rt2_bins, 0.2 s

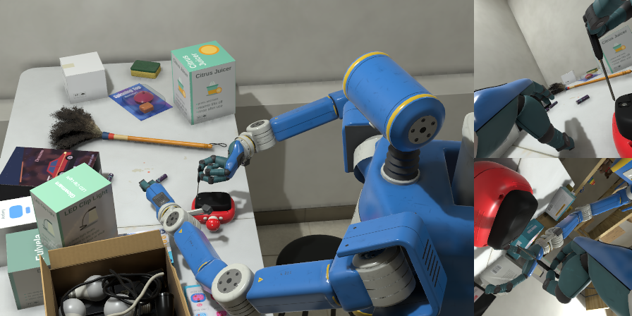R 529 -304 150, 97 26 -6, -25 97 2, 0, tips 18 36 107, 19 54 108, 7 45 64. L 635 -289 50, 21 -62 -76, -65 49 -58, 85, tips 15 3 124, 21 -97 125, 4 -97 125. Base. Camera 263 1216 1363, 8 -79 -60, -99 -11 0

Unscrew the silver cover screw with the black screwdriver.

0 128 127 128 126 131 64 255 128 128 128 127 128 129 128 128 128 128 128 128 128 128 128 30 128 128 128 128 128 128 128 128 128 128 128 128
